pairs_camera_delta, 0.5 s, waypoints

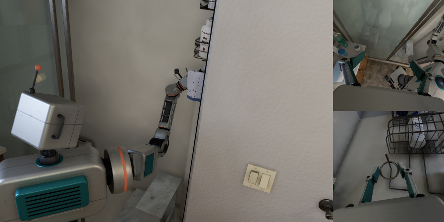R 238 -249 1569, 77 -52 -38, -33 18 -93, 63. L -863 -107 1171, 27 37 89, 92 16 -35, 144. Camera 1962, 8 -88 -46

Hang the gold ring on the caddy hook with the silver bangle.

R: position x=+0 y=+0 z=+0 grip=+27 | L: position x=+0 y=+0 z=+0
